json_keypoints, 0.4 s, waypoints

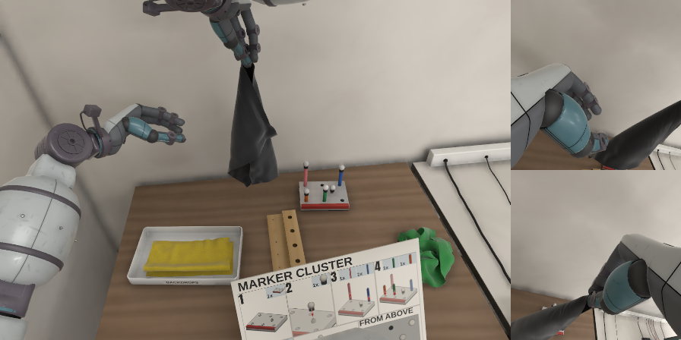R 767 102 595, 5 -27 -96, 85 -50 19, 0, tips 19 47 154, 26 63 155, 6 58 153. L 765 285 439, -1 -89 -45, -100 1 0, 34, tips 21 -30 153, 30 -85 154, 6 -86 155. Base. Camera 28 240 931, 73 -14 -66, -24 -97 -6
{"right": {"points": [760.0, 134.0, 710.6, 758.0, 106.5, 593.4, 775.0, 96.5, 597.2], "thumb": [19.3, 47.2, 154.1], "index": [25.6, 62.7, 154.6], "middle": [6.3, 58.3, 153.4]}, "left": {"points": [766.1, 391.9, 493.8, 737.7, 285.2, 439.5, 792.2, 284.7, 439.4], "thumb": [21.5, -30.5, 153.0], "index": [29.7, -85.1, 154.4], "middle": [5.8, -85.6, 154.8]}, "base": [0.0, 0.0, 0.000]}

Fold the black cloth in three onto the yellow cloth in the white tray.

{"right": {"points": [764.6, 124.4, 715.7, 769.6, 111.4, 596.1, 783.6, 97.6, 599.9], "thumb": [24.0, 74.8, 143.5], "index": [28.9, 44.4, 146.7], "middle": [7.0, 52.6, 149.9]}, "left": {"points": [754.1, 397.8, 495.6, 733.5, 289.5, 440.8, 788.3, 293.1, 440.6], "thumb": [22.0, -30.0, 153.6], "index": [29.8, -85.6, 154.3]}, "base": [-0.1, 0.0, 0.000]}
